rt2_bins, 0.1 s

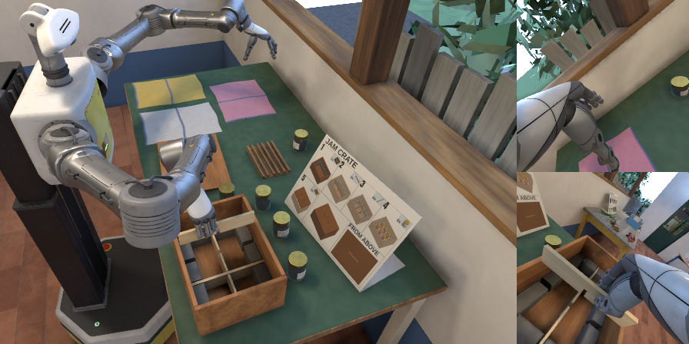R 408 -332 189, 3 0 -100, 33 -94 1, 3, tips 17 39 133, 24 58 135, 6 57 135, -12 54 131. L 709 461 303, 0 0 -100, -100 -10 0, 104, tips 9 10 133, 25 -112 135, 6 -113 135, -11 -113 131. Base. Camera 405 -1022 1046, 15 72 -68, 98 -19 2

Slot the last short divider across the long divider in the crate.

0 128 128 126 128 128 128 255 128 128 128 128 128 128 128 128 128 128 128 128 128 128 128 128 128 128 0 128 128 128 128 128 128 128 128 128 128 128 128 128 128 128
